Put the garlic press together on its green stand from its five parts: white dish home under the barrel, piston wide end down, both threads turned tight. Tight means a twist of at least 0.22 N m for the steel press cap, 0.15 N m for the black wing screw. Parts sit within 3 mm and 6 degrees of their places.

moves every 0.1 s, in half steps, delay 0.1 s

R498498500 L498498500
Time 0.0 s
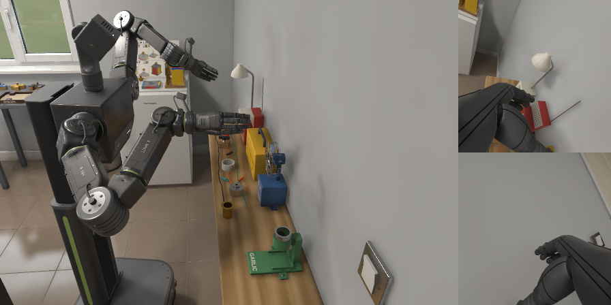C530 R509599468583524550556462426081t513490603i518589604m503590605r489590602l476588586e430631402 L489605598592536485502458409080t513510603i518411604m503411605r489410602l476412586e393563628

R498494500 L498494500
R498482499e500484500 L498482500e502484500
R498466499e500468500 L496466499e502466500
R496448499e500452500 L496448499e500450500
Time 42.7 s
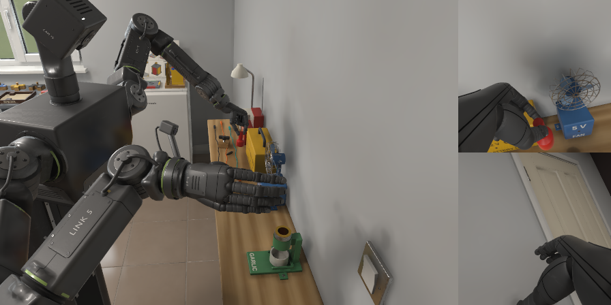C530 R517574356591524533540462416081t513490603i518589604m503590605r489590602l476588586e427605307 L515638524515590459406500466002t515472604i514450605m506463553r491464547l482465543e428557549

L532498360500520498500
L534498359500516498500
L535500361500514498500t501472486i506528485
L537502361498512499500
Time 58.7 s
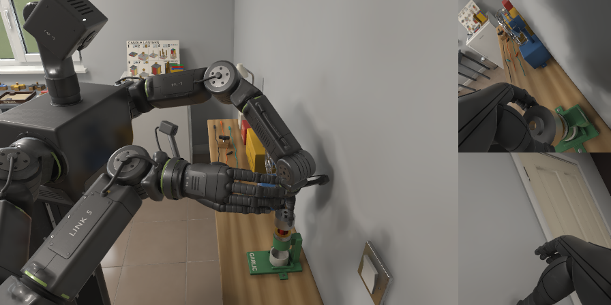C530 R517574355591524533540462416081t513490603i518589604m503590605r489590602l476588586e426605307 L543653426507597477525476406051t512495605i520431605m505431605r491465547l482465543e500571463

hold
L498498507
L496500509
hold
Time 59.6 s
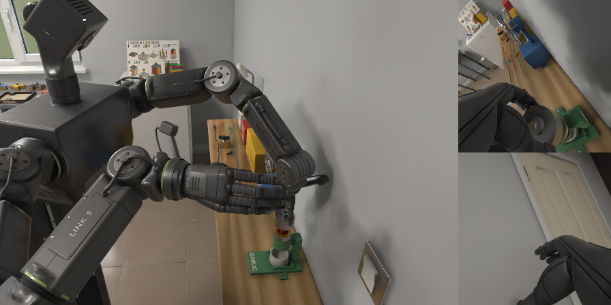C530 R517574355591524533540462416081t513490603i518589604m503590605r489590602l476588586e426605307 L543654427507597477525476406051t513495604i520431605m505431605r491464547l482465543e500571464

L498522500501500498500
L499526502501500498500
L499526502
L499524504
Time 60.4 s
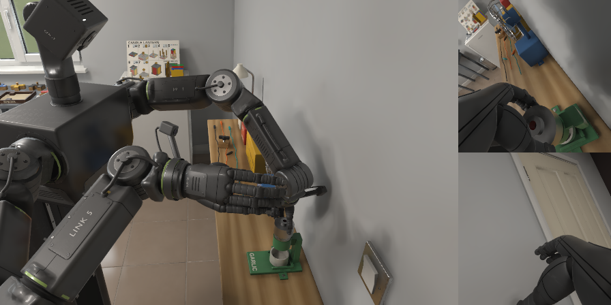C530 R517574355591524533540462416081t513490603i518589604m503590605r489590602l476588586e426605307 L543662427508597478525477406051t513495604i520431605m505431605r491464547l482465543e501576462

L501502504500548500500
L503500503500592500500e505490530
L507500502498626500500t499481498e512498555
L506500500498640500500e512502573
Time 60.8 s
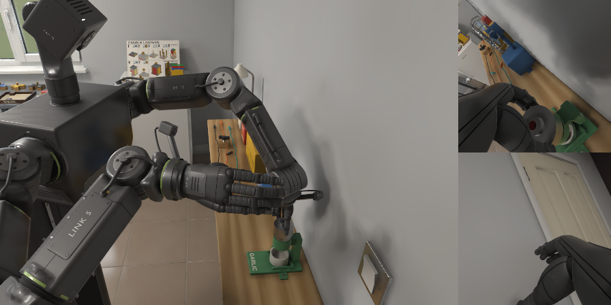C530 R517574355591524533540462416081t513490603i518589604m503590605r489590602l476588586e426605307 L543662427500597477494477403051t514495604i520432605m505431605r491464547l482465543e501575463

L506500499498644500500
L505500497500644498500e510520586
L503500495500644498500e508540597
L502500493498644499500
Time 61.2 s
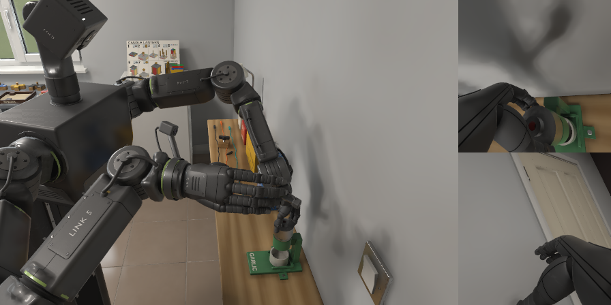C530 R517574355591524533540462416081t513490603i518589604m503590605r489590602l476588586e426605307 L544662427483597485423477440051t512495604i520432605m505432605r491464547l482465543e503575476

L500500494498644500500
L499500494498644500500
L497500495500644500500
L495500495500644500500e497524536
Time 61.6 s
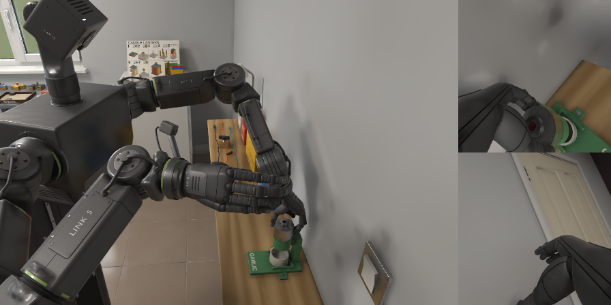C530 R517574355591524533540462416081t513490603i518589604m503590605r489590602l476588586e426605307 L544662426476597503405476518051t512495604i520432605m505432605r491464547l482465543e503581490

L495500495498644500500
L493500496498644500500
L491500498498644500500
L492500500498646500500
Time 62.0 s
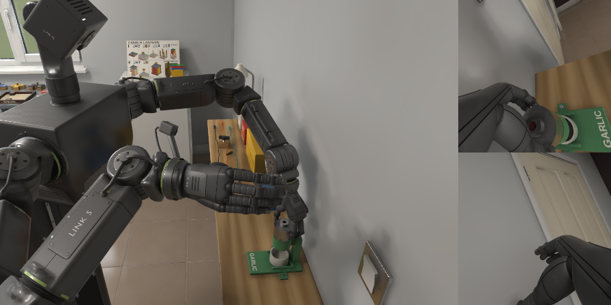C530 R517574355591524533540462416081t513490603i518589604m503590605r489590602l476588586e426605307 L544663425487597520451476583051t512495604i520432605m505432605r491464547l482465543e503586496

L490500501499646502500e507558461
L490500502499638502500e507540447
L492500502497598503500e508520450
L494500501499554502500
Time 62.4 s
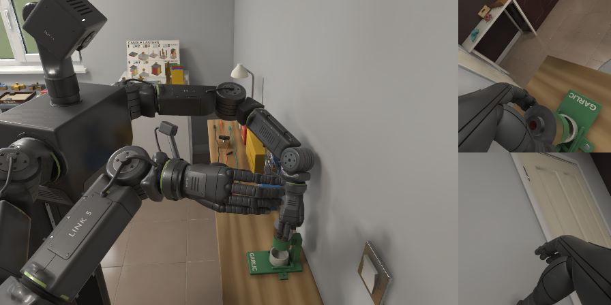C530 R517574355591524533540462416081t513490603i518589604m503590605r489590602l476588586e427605307 L543663425506597523528476593050t514495604i521432605m505432605r491464547l482465543e503595492

hold
hold
hold
hold
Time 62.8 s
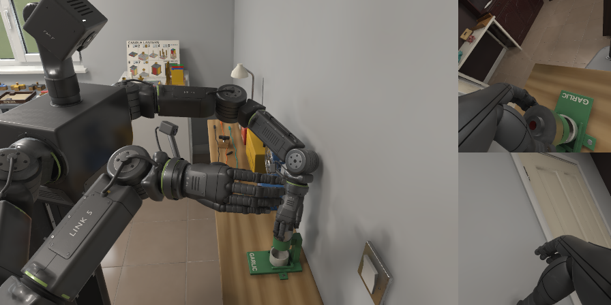C530 R517574355591524533540462416081t513490603i518589604m503590605r489590602l476588586e427605307 L543663425509597522542477588050t514495604i521432605m505432605r491464547l482465543e504596489

L499500502500498500500t499490500i499506500m500504500
Lt500499500i500500501m500501500
L499500502500498500500t500501500i500499500m500499500
Lt500501500i500498500m500498500
Lt500502500m500498500
L499500502500492500500t500502500i500497500m500497500
L500502500503452497500t500506500i500491500m500492500r500501503l500501503
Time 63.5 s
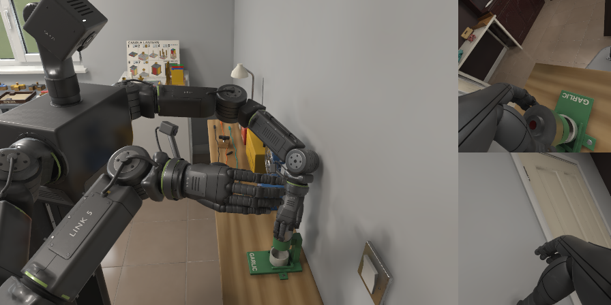C530 R517574355591524533540462416081t513490603i518589604m503590605r489590602l476588586e427605307 L543663425508597522541477588055t514497604i521429606m505429605r491464547l482465543e504596489

L502504500507406494500t499504500i499492500m500492500e498470525
L504502499509372496500t499501500r500502506l501501505
L504500501508358498500r500500503
L505498503506354500500r500500503l500500503e499438490
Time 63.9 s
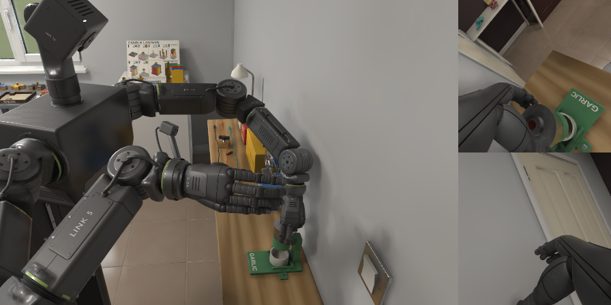C530 R517574355591524533540462416081t513490603i518589604m503590605r489590602l476588586e427605307 L543664425502596527509473596068t513502604i520421606m505422606r491465549l481466545e504592492

L505500505505352503500r500500502
L506498507502350501500e500462477
L504498509500350500500r500500502l501500501e501476473
L502498510500348498500e502496477
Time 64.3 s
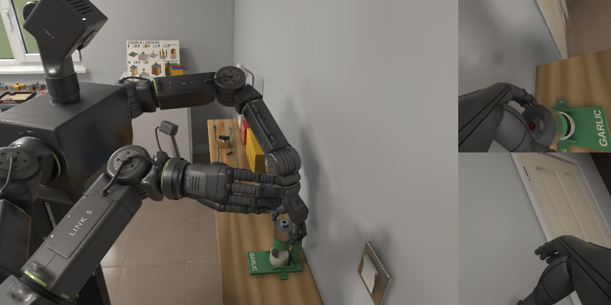C530 R517574355591524533540462416081t513490603i518589604m503590605r489590602l476588586e426605307 L544664426476595521428468561067t513501604i520421606m505421605r491466554l481466549e503582490

L501498512500350498500r500500501
L499498511500350500500r500501501l500501501
L497500511500350500500e503502454
L494498510500348500500e502498444
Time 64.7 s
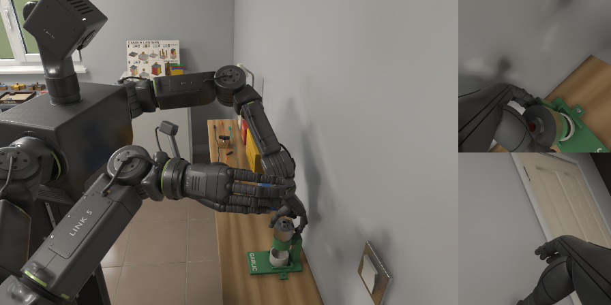C530 R517574355591524533540462416081t513490603i518589604m503590605r489590602l476588586e426605307 L544664426469595495406469484067t513501604i520421606m505421605r491466555l482467550e504581486

L490498509502348500500e501504446
L487498507502350500500e499500440
L487500505500358500500e497496441
L490498502500398500500
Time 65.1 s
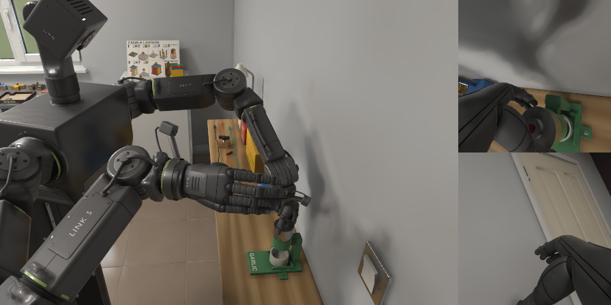C530 R517574355591524533540462416081t513490603i518589604m503590605r489590602l476588586e426605307 L544664427485595473453469417067t513501604i520421606m505421605r491466556l482467550e504581478

L492498502
hold
L497500503500496502500
hold
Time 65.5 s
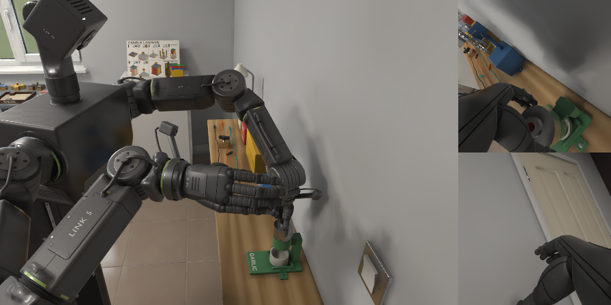C530 R517574355591524533540462416081t513490603i518589604m503590605r489590602l476588586e426605307 L543664427498595469494469405067t513501604i520421606m505421605r491466556l482467550e504580473

hold
L499498502
Lt500494501i500503500m500505500
hold
